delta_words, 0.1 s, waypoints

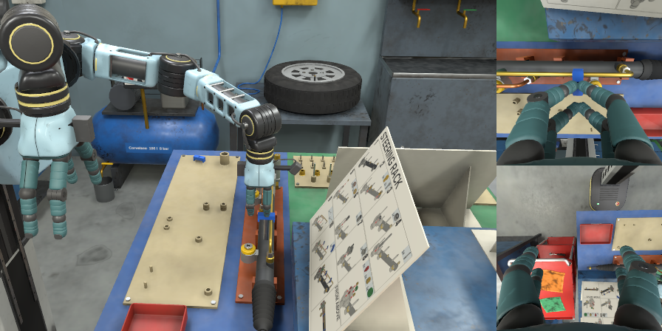R -250 347 547, 0 100 0, 6 0 100, 112, tips 19 -66 131, 19 66 131, -19 66 131, -19 -66 131. L 24 606 910, 0 100 1, -6 1 -100, 0, tips 19 5 131, 19 -10 131, -19 -5 131, -19 4 131. Base. Camera 757, 0 47 88, 100 0 0

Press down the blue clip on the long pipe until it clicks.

R left 1 tipaway 0 L left 1 up 9 away 5 tipaway 0t500476485i500534476m500533475r500466475 B500500500
